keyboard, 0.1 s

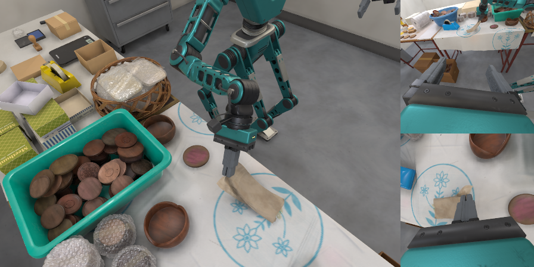R 17 592 374, -22 81 -54, -83 14 54, 2. L 537 440 855, -54 36 -76, -68 35 65, 94. Camera 673, -8 76 65, 100 10 0

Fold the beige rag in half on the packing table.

R> a1 r4 w1 x2
